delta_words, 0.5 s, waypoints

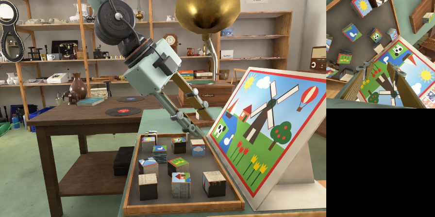R 99 181 575, 62 77 15, 51 -55 66, 54. Camera 307, -1 24 97, 100 3 0

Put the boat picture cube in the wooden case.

R left 16 down 21 near 128 tipnear 27 ccw 30
